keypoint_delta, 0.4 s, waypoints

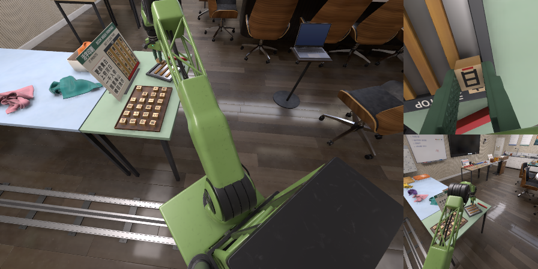R -305 616 1070, 0 100 -1, -91 0 42, 27. Base. Camera 669, 0 82 57, 100 0 0

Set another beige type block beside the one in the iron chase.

R500504500494500503506500497 B500500500
